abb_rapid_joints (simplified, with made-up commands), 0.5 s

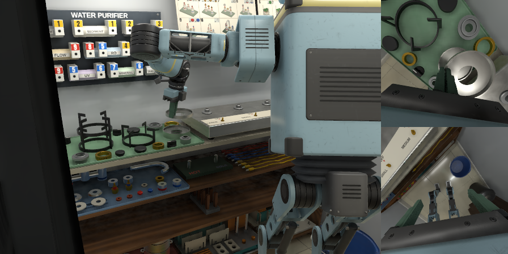R joints 111 30 -73 133 -79 103 -76, 310 -98 1054, 1 0 -100, 0 -100 0, 110. L joints 81 104 -82 126 -107 68 -91, 299 526 892, 8 15 -99, 88 -48 0, 3. Torso joints 447. Base. Camera -1009 421 1287, 95 2 -33, 2 -100 1
T_ROB_R: MoveAbsJ [111.0,30.0,-72.6,133.0,-79.0,102.9,-75.9], v10, fine, tool0;
T_ROB_R: g_MoveTo 110.0;
T_ROB_L: MoveAbsJ [81.3,103.8,-81.6,125.6,-107.3,67.9,-91.0], v10, fine, tool0;
T_ROB_L: g_MoveTo 2.7;
Set_torso [446.9];
Set_base [0.0,0.0,0.0];

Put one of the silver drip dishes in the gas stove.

T_ROB_R: MoveAbsJ [111.0,30.1,-72.7,133.0,-79.1,102.9,-75.9], v10, fine, tool0;
T_ROB_L: MoveAbsJ [83.9,84.7,-73.3,125.1,-107.5,85.7,-67.2], v300, fine, tool0;
T_ROB_L: g_MoveTo 0.0;
